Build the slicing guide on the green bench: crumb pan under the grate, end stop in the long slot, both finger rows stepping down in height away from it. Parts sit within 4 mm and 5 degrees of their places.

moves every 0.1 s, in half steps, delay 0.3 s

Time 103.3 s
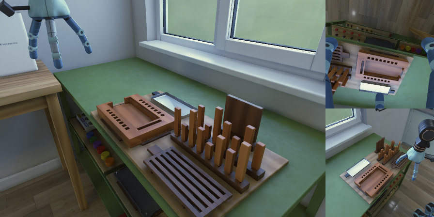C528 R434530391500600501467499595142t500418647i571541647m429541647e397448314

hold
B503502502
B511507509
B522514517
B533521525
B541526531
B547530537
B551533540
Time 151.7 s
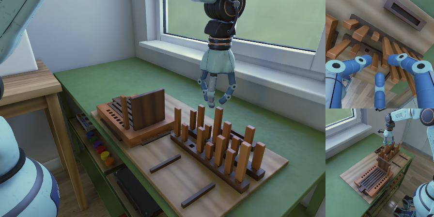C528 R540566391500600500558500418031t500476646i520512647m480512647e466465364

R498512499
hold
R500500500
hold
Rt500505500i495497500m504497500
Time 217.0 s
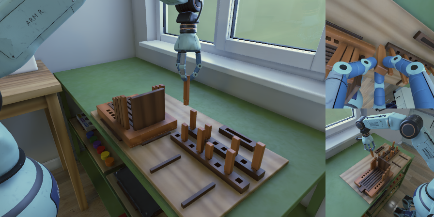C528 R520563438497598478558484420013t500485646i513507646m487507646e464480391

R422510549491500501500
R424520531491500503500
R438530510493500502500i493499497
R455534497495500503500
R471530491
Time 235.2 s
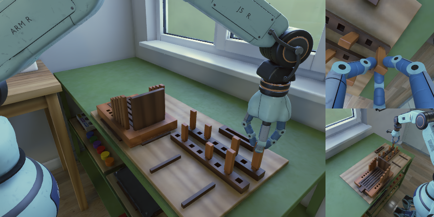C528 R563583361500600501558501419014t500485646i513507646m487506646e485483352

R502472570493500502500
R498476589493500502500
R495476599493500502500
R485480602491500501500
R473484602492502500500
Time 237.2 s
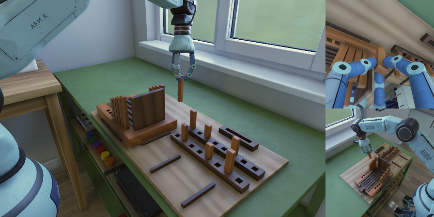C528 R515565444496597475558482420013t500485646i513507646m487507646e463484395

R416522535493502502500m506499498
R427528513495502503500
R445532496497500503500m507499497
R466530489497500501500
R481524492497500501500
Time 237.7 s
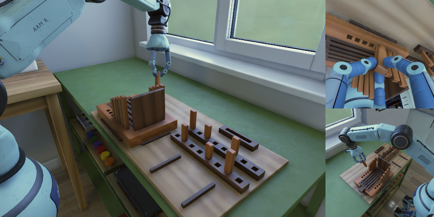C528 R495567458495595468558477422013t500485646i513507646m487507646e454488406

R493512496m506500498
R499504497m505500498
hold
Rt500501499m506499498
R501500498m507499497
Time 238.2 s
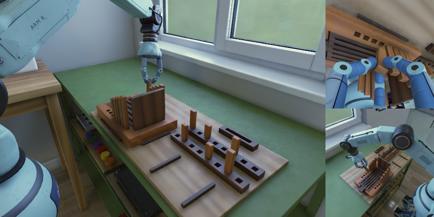C528 R486574457493594466558476422013t500486646i513508646m487507646e451486407

R502506492504498501500
R505512489508494502500m506499497
R504512493
R499510502m505499498
R501508511504500501500
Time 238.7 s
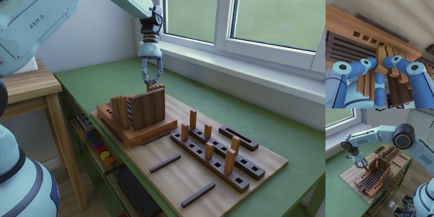C528 R486574456493594467558477422014t500485646i513507646m487507646e451485406

R502504513506500500500m506499498
R499502497518500497500
R494500479528500496500
R494500465535500494500
R493508462535500494500
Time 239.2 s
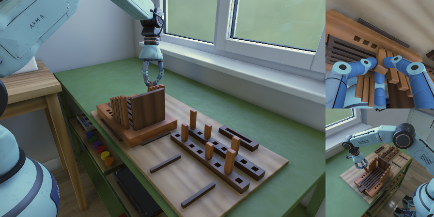C528 R487577457493596472560482422014t500485646i513507646m487507646e451484405

R494518467526500496500
R496524474518500497500
R498516487509500499500
R499504496
Rt500502499i495498498m505498498
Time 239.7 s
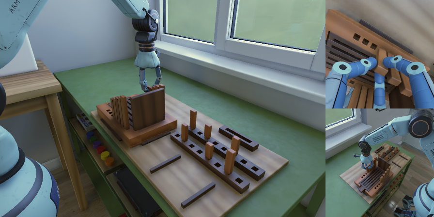C528 R485579450498600499559500420013t500486646i513507646m487507646e448467391

hold
Ri496499498m504498498
Rt500501500i499500500m501500500
R500500500t500499500i501501500m499501500
Rt500496500i503502500m497502500
Rt500494500i504503500m496503500
Rt500492501i507505500m493505500
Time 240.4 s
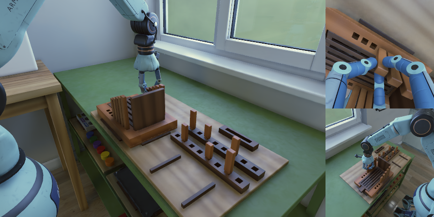C528 R485581448499600503559503420013t500486646i513506646m487506646e448466389

Ri505504500m495504500
hold
R500496500t500498500
R500486500
R503470499t500499500
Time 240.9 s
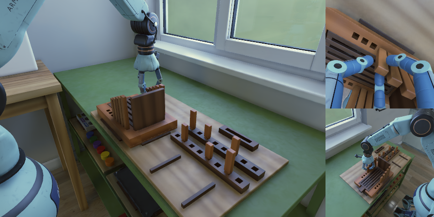C528 R485581448499600503559503420028t500478646i520511646m481511646e448466389

R503450497
R509436486
R522434463
R535444442
R546460424
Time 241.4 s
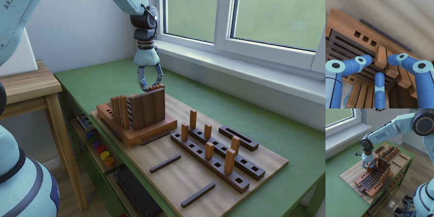C528 R486574448499600503559503420031t500476646i521512646m480512646e446463386

R554476414
R555490408498502499500
R555498410
R555504410
R557508411
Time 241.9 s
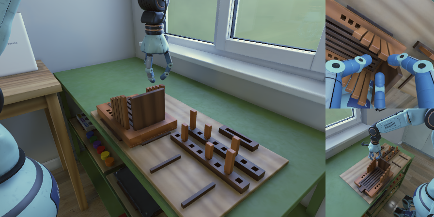C528 R494562434499600503560503420032t500476646i521512646m480512646e445456374

R557516411
R556522415
R555526416
R558528415
R558530415497502497500
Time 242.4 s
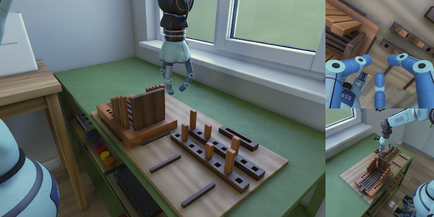C528 R511563406499600503559503419032t500476646i521512646m480512646e449455366

R555530416
R556530415
R557530417
R554530420
R550528425
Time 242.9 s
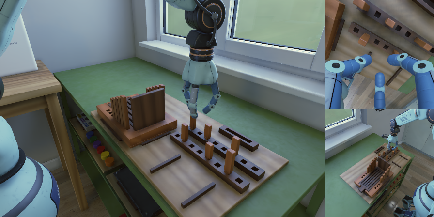C528 R526570385500600502558502419032t500476646i521512646m480512646e459459360

R542526438
R531528453
R516534476
R507536492
R503530499
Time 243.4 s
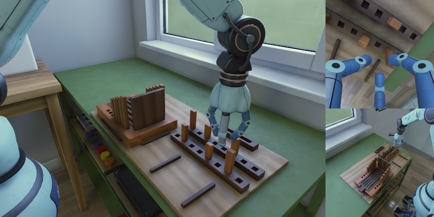C528 R540578363500600502558502419032t500476646i521512646m480512646e471466353

R500520500
hold
hold
hold
hold
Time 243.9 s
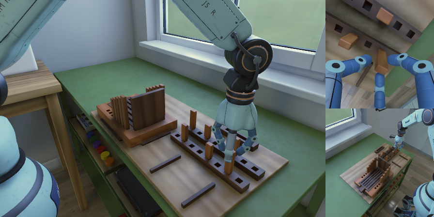C528 R544586358500600501558501419032t500476646i521512646m480512646e475471352

R502498501t500509500i493496500m504498500
R503498499498502499500i492495500
Rt500505500i497498500m504498500
Rt500503500i496498500m504498500
Rm504498500
Rm504498500
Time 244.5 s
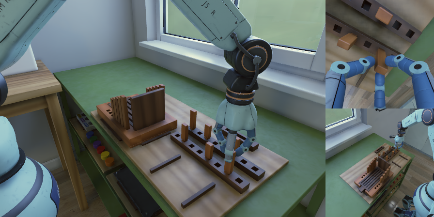C528 R544587358501600500558500418020t500484646i515509646m482510646e475471352

Rt500503498i496498498m504498498
Rt500504498i495497497m505497497
Rt500505498i494497497m505497497
R500490500
R499478502t500503499
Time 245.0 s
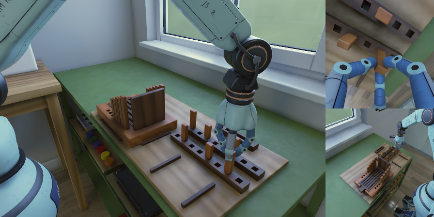C528 R544587358501600500558500418015t500485646i514508647m486508647e475471352

R494466505t500501500m505498498
R489456509m506499498
R477446520496500501500i495499498
R463438532493500502500
R451432544493500502500
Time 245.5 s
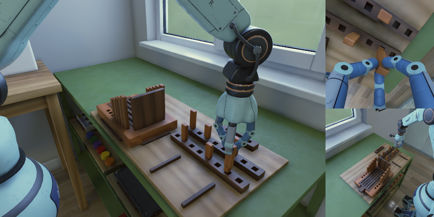C528 R543581359501600501558500418012t500488645i513506646m486507646e473469352

R445426550493500502500i494499498
R441426555493500502500
R440432559493500502500
R437440562492500504500
R436444566492500504500
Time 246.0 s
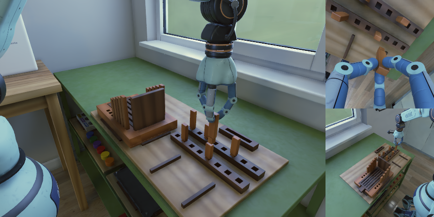C528 R533564368500600495558496418012t500488646i513506646m487507646e459458356

R435452570492500504500
R433460574493500502500
R432468577493500502500m506499498
R432478579492500504500
R432488584492500504500
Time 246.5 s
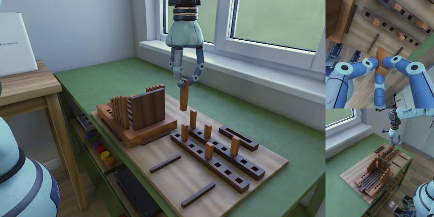C528 R513547388499599487558491419012t500488646i513506646m487507646e444450359

R432498586493500502500i493500497
R432508586493500502500
R432514586495500503500m506500498
R432520586495500503500i494500498
R433526582493500502500
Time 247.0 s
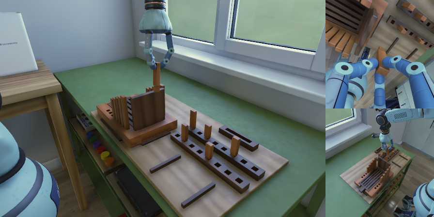C528 R496543408498598481558486420012t500488646i513507646m487507646e438449365

R432534577493500502500
R431542573495500503500t500502499i496497498m504497498
R429552562495500503500
R426560549495500503500
R430568529495500503500i495499498m505499498
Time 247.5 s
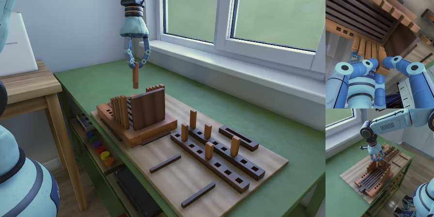C528 R475550432496596473559480421012t500488646i513507646m487508646e438455378

R436574512495500503500
R449568497495500503500
R464556487496500501500
R477540487497500501500
R486528490
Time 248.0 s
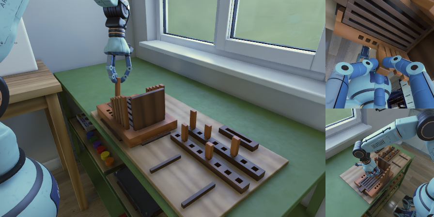C528 R456568441495594467559476423012t500489645i513507646m486507646e435462391

R495514494
hold
R500500500
hold
R500500500498500499500
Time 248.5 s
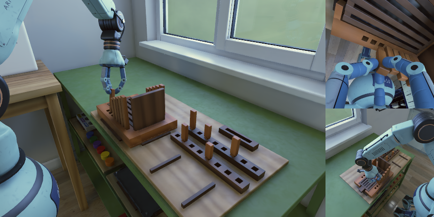C528 R451576438494594465559475423011t500489645i513507646m486507646e435464395

R501506498495502496500
R501514496494502492500i494499498
R500516500
R499512504t500501500
R501508509m506499498
R503504511504500499500
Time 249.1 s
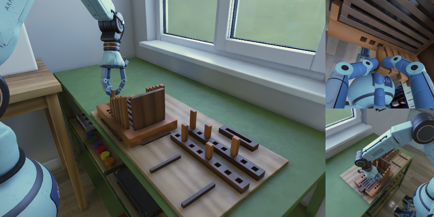C528 R452578438497593463558471423011t500489645i513507646m486507646e435465396

R500500500518500497500i495500498m505499498
R497498482529500494500t500499500i496500499m503500499
R495502469535500494500i497500499
R494508467535500494500t500498500i498500499m502501499
R495516469528500496500t500499500i498499499m501499499
